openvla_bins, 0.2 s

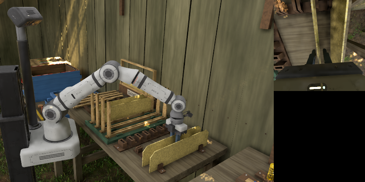R 200 272 1232, -3 94 35, 59 30 -75, 24. Base. Camera 748, 3 -94 -34

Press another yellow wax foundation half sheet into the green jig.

128 141 133 128 128 128 56 128 128 128
